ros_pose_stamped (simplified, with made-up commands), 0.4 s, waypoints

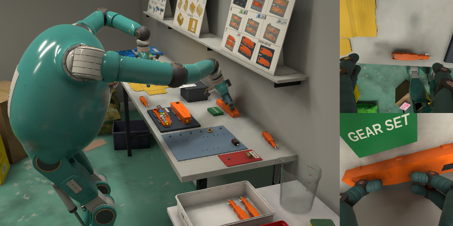R 716 -7 21, 48 -1 -88, 19 98 10, 43, tips 0 -31 129, 12 30 130, -12 30 130. L 368 273 106, -1 0 -100, 0 -100 0, 126, tips 0 75 145, 12 -74 147, -12 -74 147. Base. Camera -22 -1415 661, 27 88 -39, 95 -30 -2
right_pose: {position: {x: 0.7164, y: -0.0070, z: 0.0214}, orientation: {x: 0.106, y: 0.964, z: 0.023, w: 0.244}}
right_gripper: {position: 0.0434}
right_thumb: {thumb_x: 0.0000, thumb_y: -0.0307, thumb_z: 0.1295}
right_index: {index_x: 0.0115, index_y: 0.0298, index_z: 0.1301}
right_middle: {middle_x: -0.0115, middle_y: 0.0298, middle_z: 0.1303}
left_pose: {position: {x: 0.3677, y: 0.2726, z: 0.1059}, orientation: {x: -1.000, y: -0.001, z: 0.003, w: 0.002}}
left_gripper: {position: 0.1261}
left_thumb: {thumb_x: 0.0000, thumb_y: 0.0751, thumb_z: 0.1454}
left_index: {index_x: 0.0115, index_y: -0.0741, index_z: 0.1465}
left_middle: {middle_x: -0.0115, middle_y: -0.0741, middle_z: 0.1465}
base: {forward: 0.0000, left: 0.0000, turn_left: 0.000}

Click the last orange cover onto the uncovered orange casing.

right_pose: {position: {x: 0.7109, y: -0.0340, z: 0.0172}, orientation: {x: 0.134, y: 0.960, z: 0.012, w: 0.245}}
right_gripper: {position: 0.0439}
right_thumb: {thumb_x: 0.0000, thumb_y: -0.0311, thumb_z: 0.1298}
right_index: {index_x: 0.0115, index_y: 0.0301, index_z: 0.1309}
right_middle: {middle_x: -0.0115, middle_y: 0.0301, middle_z: 0.1303}
left_pose: {position: {x: 0.3681, y: 0.2725, z: 0.1058}, orientation: {x: -1.000, y: -0.001, z: 0.004, w: 0.002}}
base: {forward: -0.0001, left: 0.0000, turn_left: 0.000}
